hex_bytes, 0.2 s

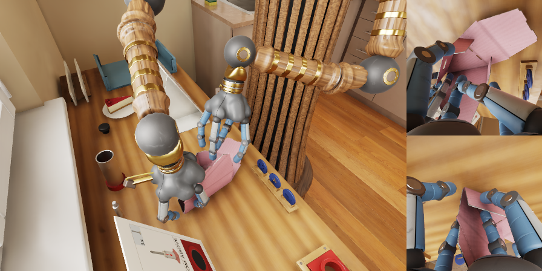R -66 591 375, 11 98 14, 54 -18 82, 69, tips 0 -56 177, 28 0 182, -1 33 190, -29 2 182. L 30 551 523, -19 93 -31, 52 36 77, 0, tips 0 -28 160, 60 0 186, -1 -36 190, -60 0 187. Base. Camera 646, -3 69 72, 100 4 0

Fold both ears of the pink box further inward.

800800800800800800A658008008008008008008008008008008008008048898DF7D97EE80AFFF80080080082A8007F18008008007D48007F0800800800
